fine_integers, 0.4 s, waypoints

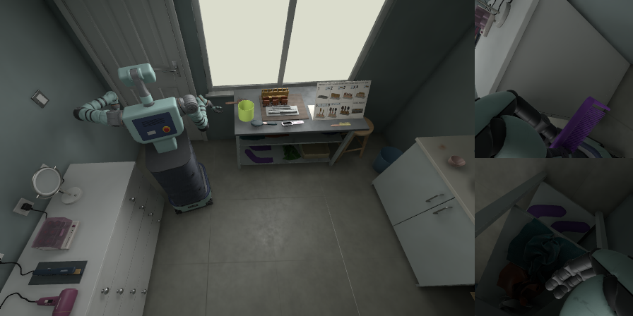R 347 -491 758, -44 -90 1, 18 -9 -98, 40, tips 13 13 105, 18 65 106, 3 65 105. L 412 351 825, 6 -24 -97, 91 -38 15, 0, tips 13 -31 104, 18 -41 105, 3 -42 105. Base. Camera -1045 -282 1996, 55 -13 -82, -28 -96 -4
34675,-49070,75849,-6713,-19851,20963,4008,1286,1265,10498,1763,6516,10579,345,6550,10535,41238,35068,82498,24250,15905,-1223,0,1270,-3121,10407,1775,-4149,10530,328,-4235,10513,0,0,0

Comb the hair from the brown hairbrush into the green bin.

41770,-51962,76386,-2420,-20594,21349,3997,1297,1248,10498,1760,6477,10576,348,6512,10532,41208,35048,82474,24249,15910,-1233,0,1467,-4381,9919,1744,-3621,10374,361,-3873,10320,2,23,-4
